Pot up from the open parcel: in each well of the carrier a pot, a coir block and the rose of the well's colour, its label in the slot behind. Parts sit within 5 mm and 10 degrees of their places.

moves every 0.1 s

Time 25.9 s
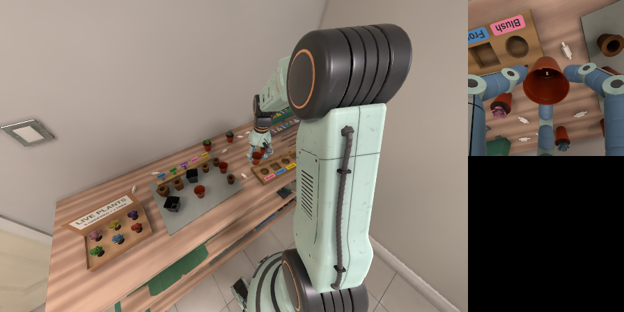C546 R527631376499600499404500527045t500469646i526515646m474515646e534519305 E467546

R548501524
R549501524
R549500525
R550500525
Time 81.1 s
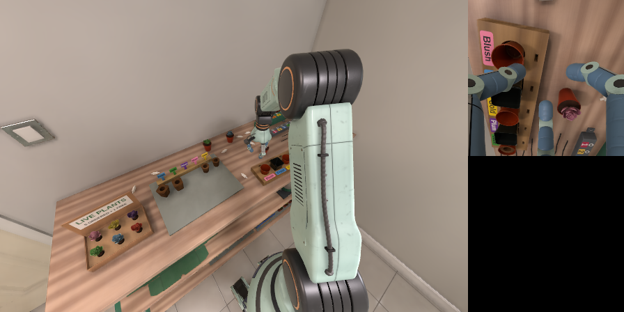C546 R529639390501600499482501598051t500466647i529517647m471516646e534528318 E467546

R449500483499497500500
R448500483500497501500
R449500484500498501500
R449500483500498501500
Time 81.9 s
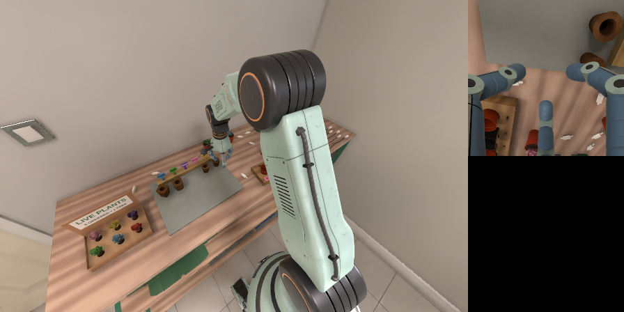C546 R484639375501600499475501597051t500466647i529517647m471516646e517527312 E467546

R449500483499498501500
R449500483500498501500
R450500484500498500500
R449500484500498500500
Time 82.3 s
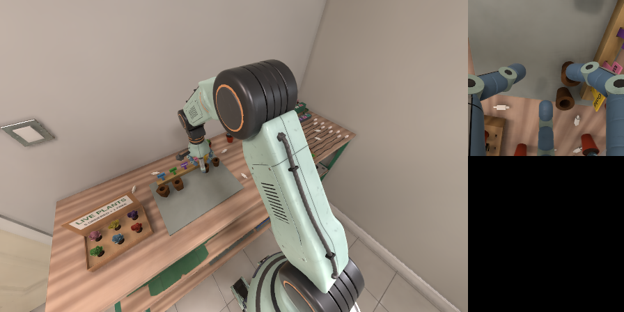C546 R462639368501600499473501596051t500466647i529517647m471516646e507530310 E467546

R449500484500498501500
R451501484500498501500
R454502485
R460502486500499501500
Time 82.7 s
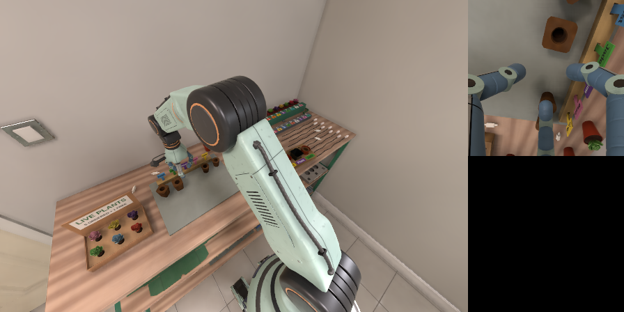C546 R440640361501600499470501595051t500466647i529517647m471516646e497536309 E467546

R472505491
R485511495
R494511498
R498506499
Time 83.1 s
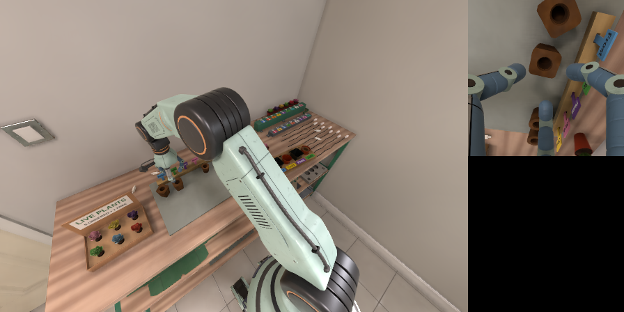C546 R432643358501600499470501595051t500466647i529517647m471516646e492540309 E467546

hold
hold
hold
R500509501t500493500i506503500m494504500
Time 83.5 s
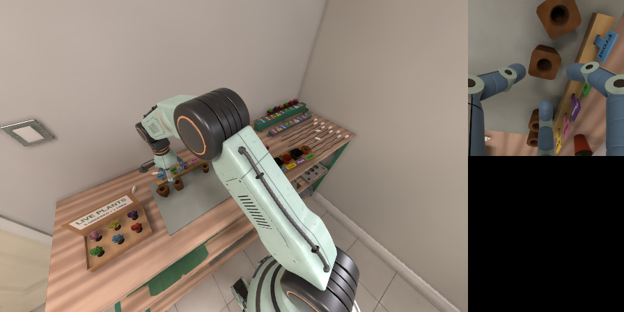C546 R432644358500600499469501595051t500466647i529517647m471516646e492540309 E467546

R500519501
R500525501t500495500
R500526500
R500523500500499500500
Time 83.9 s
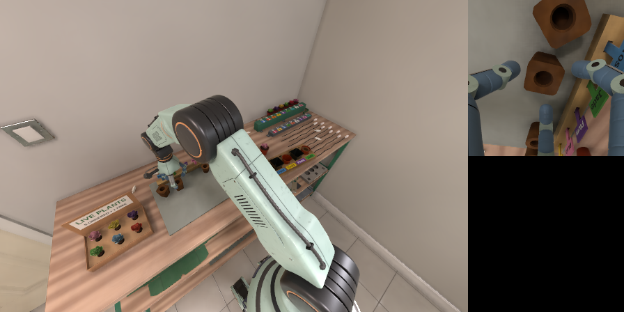C546 R432655358501600499469501595064t500460647i535520647m466520647e489544311 E467546

R500517500
R500509500500500500500
hold
R500500500
hold
Rt500506500i495497500m505497500
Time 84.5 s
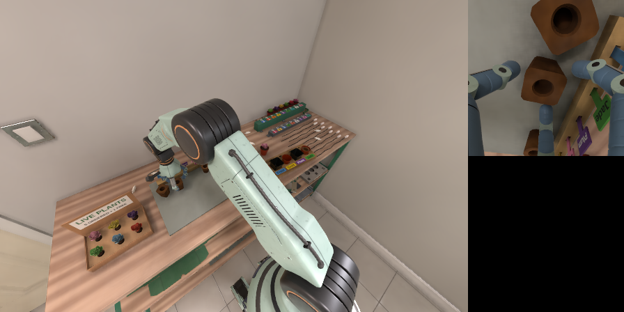C546 R432658358501600499469501595064t500460647i535520647m465520647e488547313 E467546

Rt500502500i498499500m502499500
Rt500506499i493496499m507496499
Rt500505500i495498500m504497500
Ri496498500
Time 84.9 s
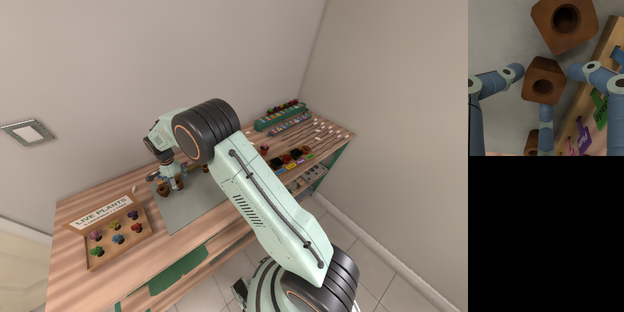C546 R432658358501600499469501595052t500466646i529517646m471517646e488547313 E467546

Rt500504500i496498500m503498500
Rt500502499i497498499
Rt500504498i494496498m506497498
R500498500
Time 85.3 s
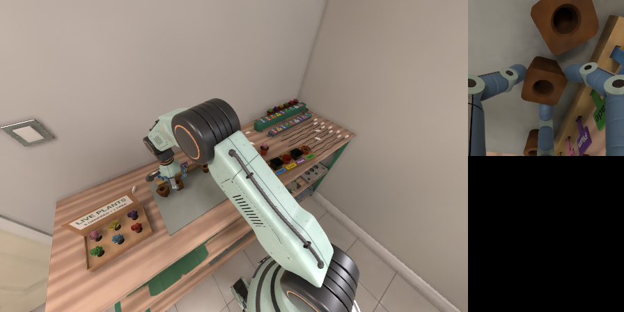C546 R432658358501600499469501595048t500468646i528516646m472516646e488547312 E467546

R501489500t500505499i494496498m507496498
R502479501
R508469502
R515463504
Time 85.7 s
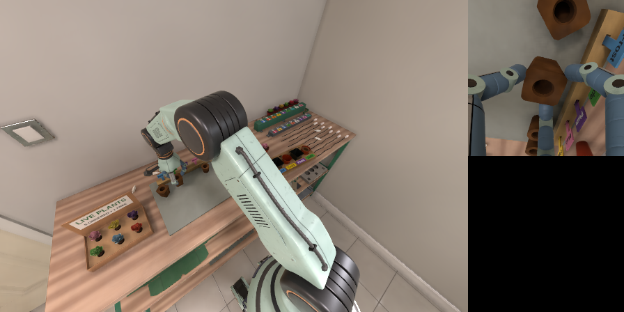C546 R434648359500600499469501595047t500468646i528516646m473516646e491542311 E467546

R526463508
R536468511
R544474513
R549482515
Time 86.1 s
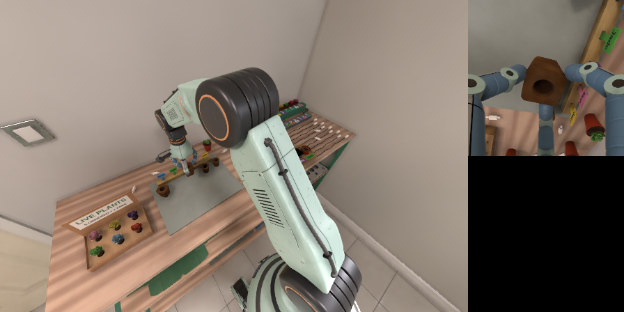C546 R451635364500600499469501595047t500468646i528516646m473516646e502532308 E467546

R550489515
R551493516
R552496516
R552499516
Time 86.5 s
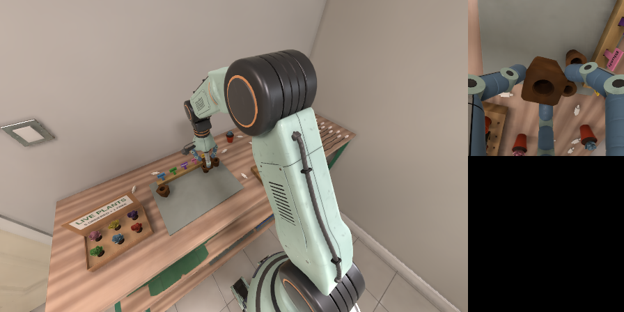C546 R473632371500600499469501595047t500468646i528516646m473516646e513526308 E467546

R552500516
R552500516
R551500515
R552500515
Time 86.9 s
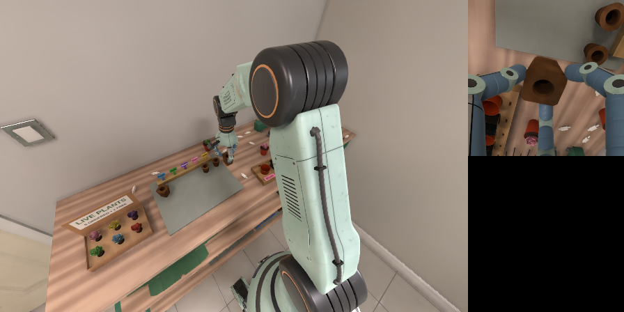C546 R493632377500600499469501595047t500468646i528516646m473516646e522524309 E467546

R551500516
R551500516
R551500516500501499500
R552500516
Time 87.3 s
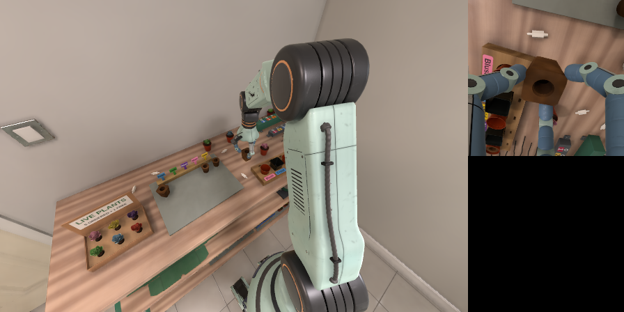C546 R516632384500600499469501595047t500468646i528516646m473516646e530523311 E467546

R552500516
R551500515
R551500515
R551500516
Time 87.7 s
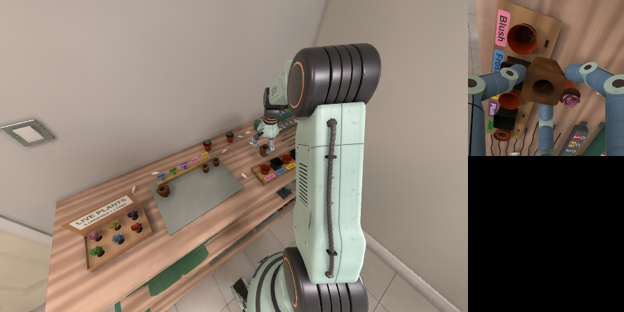C546 R538632391499600498470501595047t500468646i528516646m473516646e538525316 E467546

R552500517
R552500516
R552500516
R551501515
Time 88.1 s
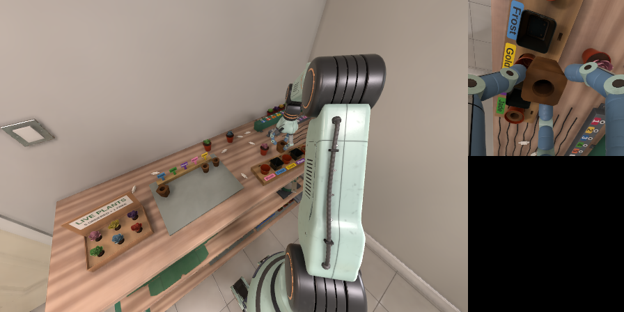C546 R561632398499600498470501595047t500468646i528516646m473516646e547530322 E467546

R551502515
R549502515
R544503513
R535505511
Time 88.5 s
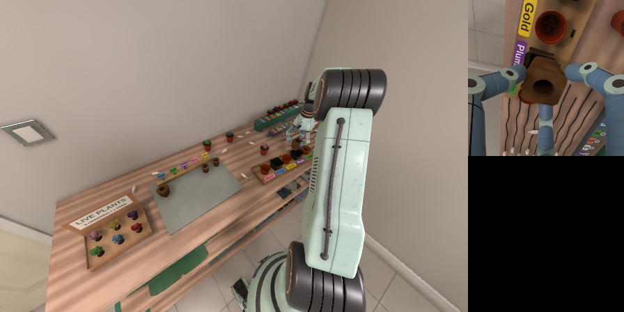C546 R584633405499600498470501595047t500468646i528516646m473516646e557537329 E467546

R521509507
R509512503
R503509501
hold
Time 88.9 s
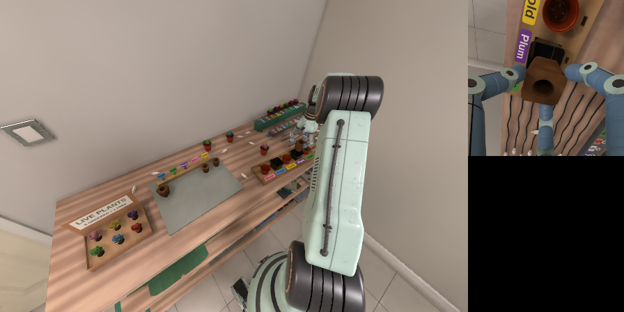C546 R588637407500600499470501595047t500468646i528516646m473516646e561541331 E467546

hold
hold
R501507500
R502514500
R502519500500501499500
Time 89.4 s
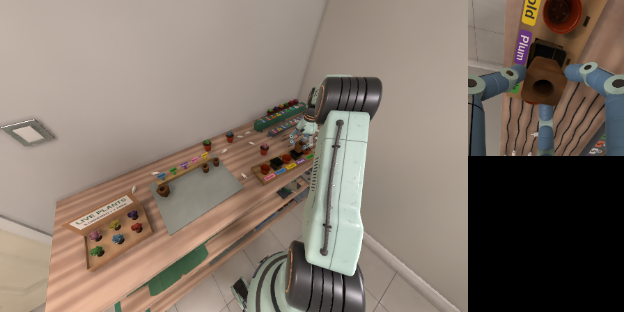C546 R588639407500600499470501595047t500468646i528516646m473516646e561542332 E467546

R501520500
R500520500
R500518500
R500515500
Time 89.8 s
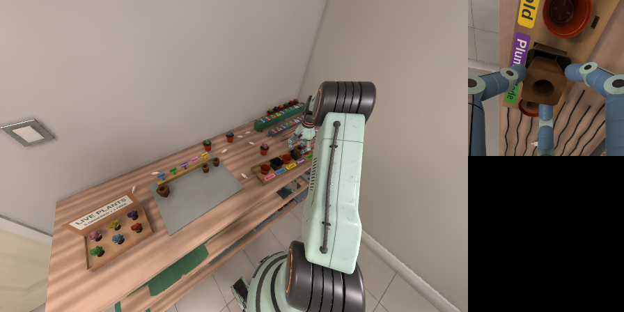C546 R589649407501600499471501596047t500468646i528516646m473516646e562545335 E467546

R500511500
R500505500
hold
hold
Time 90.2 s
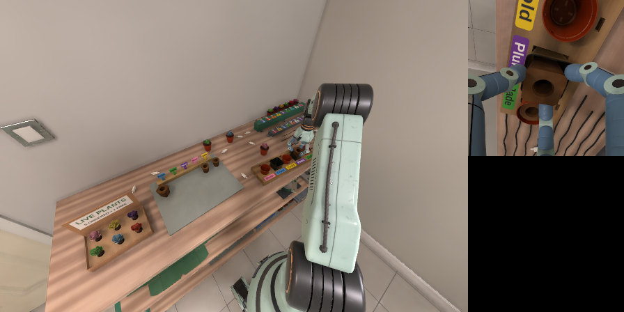C546 R589652407501600499471501596047t500468646i528516646m473516646e562546336 E467546

hold
R500500500t500504499i495498499m504497499
Rt500501500i498499500m501499500
Rt500499500i501500500m499501500
Rt500497500i503501500m497502500
Rt500496500i504502500m497502500
hold
Rt500498500
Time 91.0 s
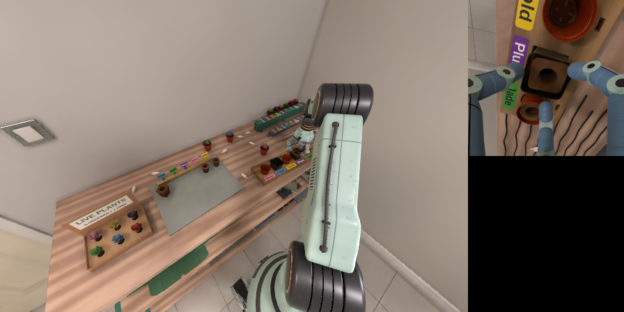C546 R589652407501600499471501596054t500465647i531517647m470517646e562546336 E467546

Rm499501500
R499498500t500499500m499501500
R497491499
R492482497
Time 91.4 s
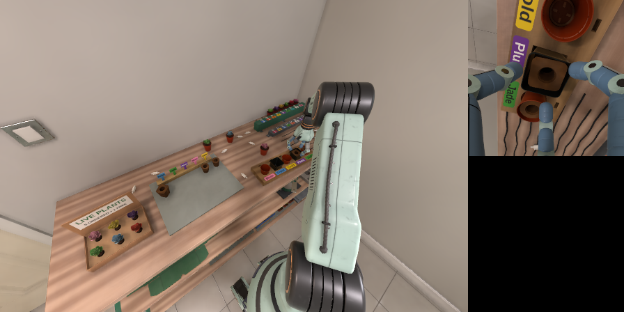C546 R588650406501600499471501596057t500463647i532518647m468518646e561545335 E467546

R481479493500499500500
R469481490500498500500
R460485487
R453489484500498501500
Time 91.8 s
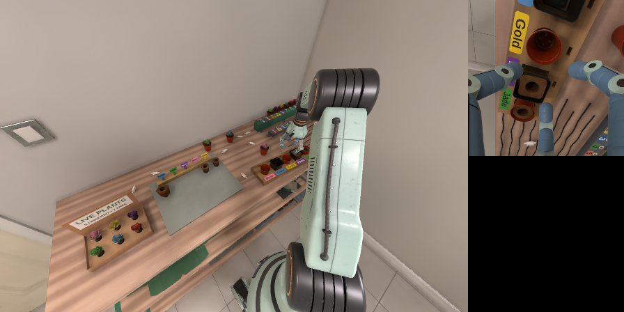C546 R573641401501600499469501595058t500463647i532518647m468519647e554537329 E467546

R450493483
R450495483499498500500
R451497483499498500500
R450499484500498501500
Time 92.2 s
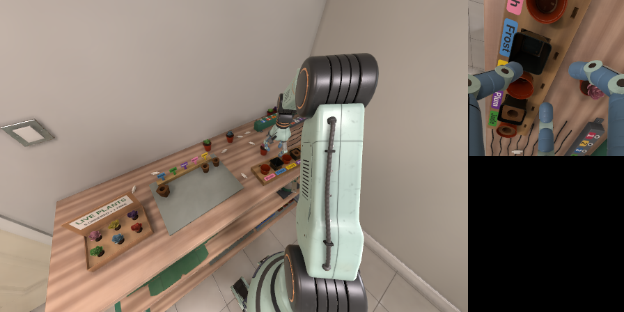C546 R551639394501600499466501594058t500463647i532518647m468519647e544530322 E467546

R450500483500498501500
R450500483500497501500
R449500483499497501500
R450500483499498500500
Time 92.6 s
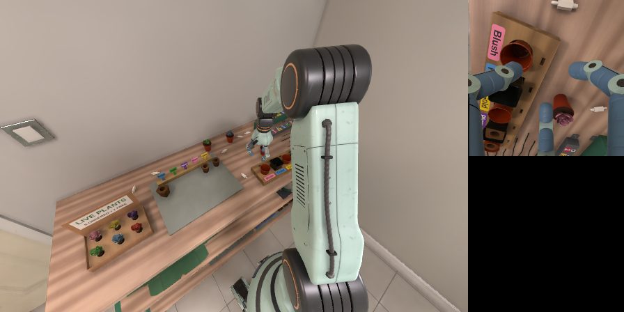C546 R530639386501600499462501593058t500463647i532518647m468519647e535526316 E467546

R450500483500498500500
R450500483500497501500
R450500483500497501500
R450500483500497501500
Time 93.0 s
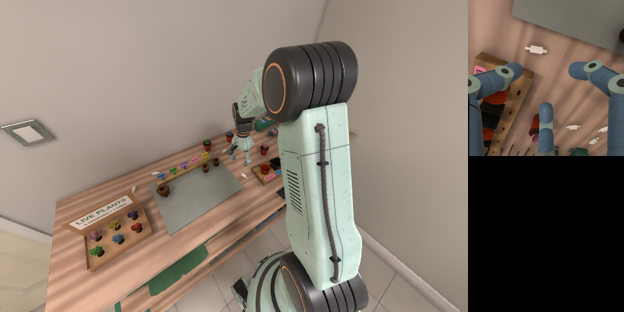C546 R508639378501600499458501591058t500463647i532518647m468519647e527524312 E467546

R450500484
R450500484499498501500
R450500483499497501500
R450500483500497501500
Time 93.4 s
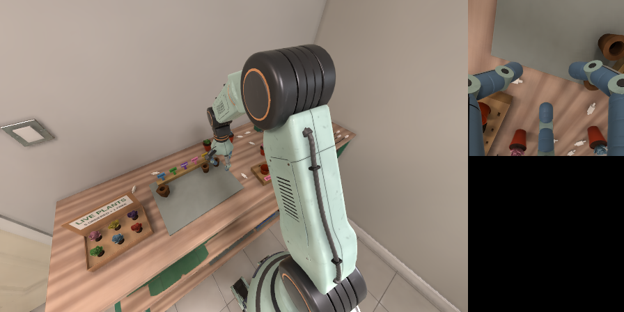C546 R486639371501600499455501589058t500463647i532518647m468519647e519525309 E467546

R449500483500497500500
R450500483
R450500483500498501500
R451500483500497501500
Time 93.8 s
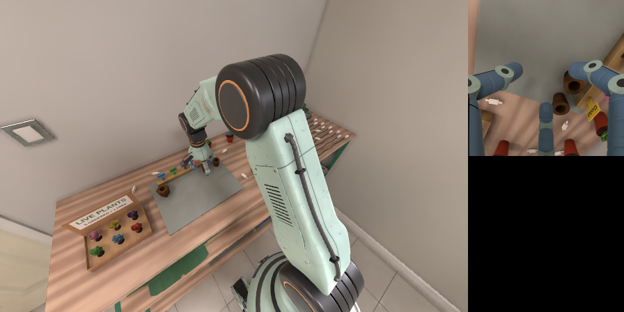C546 R464639363501600499452501588058t500463647i532518647m468519647e510527307 E467546

R450500483
R449500483500498501500
R449501483500498501500
R450501483500498501500
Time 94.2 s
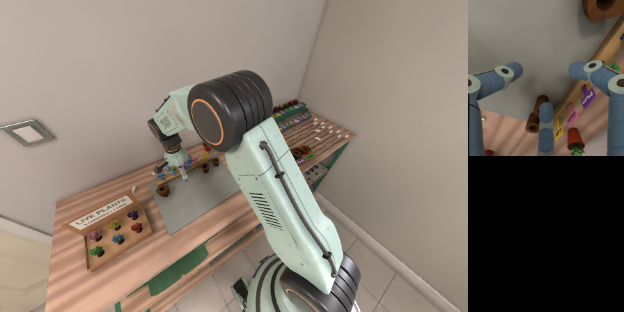C546 R442639356501600500449501586058t500463647i532518647m468519647e500532306 E467546

R451501483499498501500
R453501484499498501500
R458502487
R466503489500499500500
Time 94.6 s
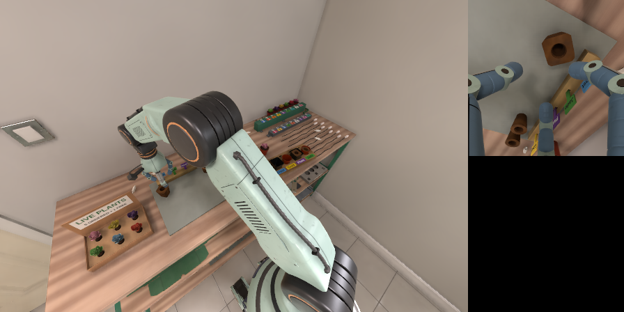C546 R424640350501600499447502585058t500463647i532518647m468519647e489540305 E467546

R479508493
R491512497
R498509499
hold
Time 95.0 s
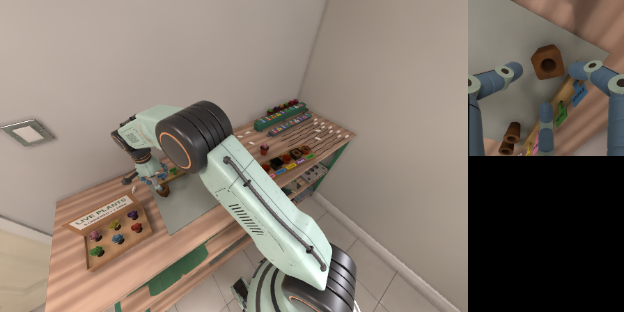C546 R418644347502600499447502585058t500463647i532518647m468519647e484544305 E467546

R500500500
hold
R500501501t500497500i503502500m497502500
R500509501
R500518500
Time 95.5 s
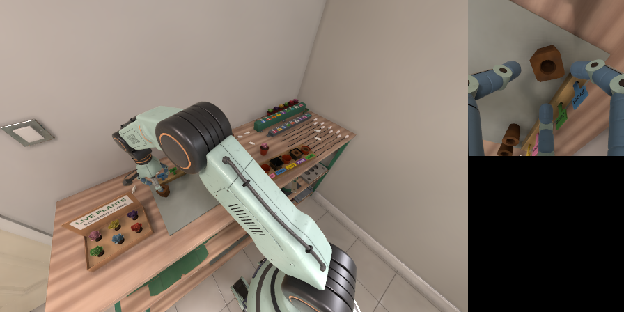C546 R418645348501600499447502585062t500461647i534519647m466520647e484545306 E467546

R500525500
R500527500
R500523500
R500517500
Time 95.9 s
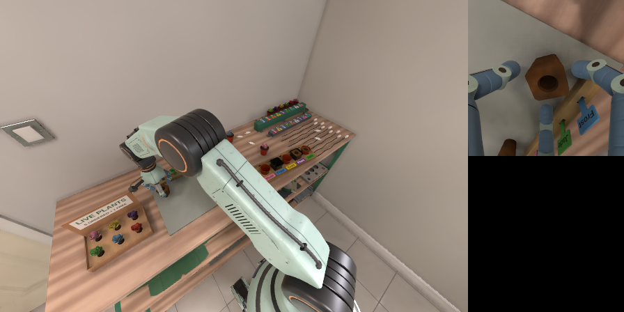C546 R418656348501600499447502585064t500460647i535520647m465520646e481550308 E467546

R500509500
hold
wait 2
Rt500510500i491495500m509494500
Rt500504499i495498499m504497499
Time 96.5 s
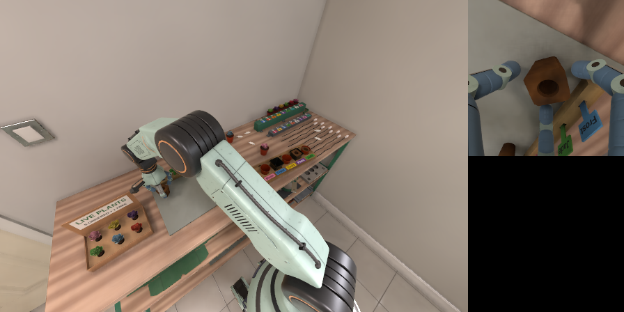C546 R418658348501600499447502585061t500462647i533519647m467519647e481551308 E467546

Rt500504500i497498500m503498500
Rt500505500i496498500m504498500
Rt500504500
Rt500504500i496498500
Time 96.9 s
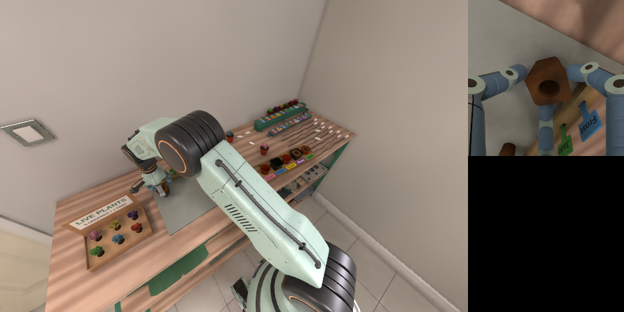C546 R418658348501600499447502585049t500468647i528516647m472517647e481551308 E467546

Rt500502499i497498499m503498499
Rt500504499i494497498m506496498
R501495500501499500500
R501485500i495497498
R504474501500498500500
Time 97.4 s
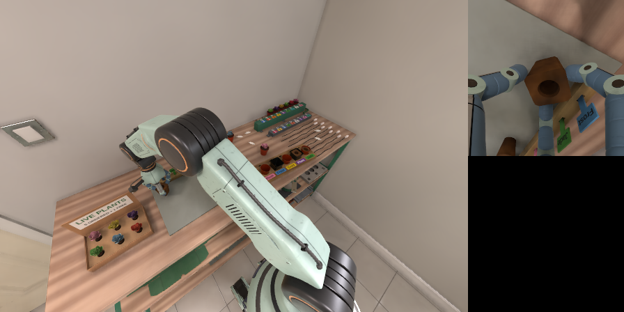C546 R419654348501600500446501584047t500468647i527516646m472516646e482549307 E467546

R509466503499497500500
R519463505500496500500
R530465508500495500500
R539470511500494500500
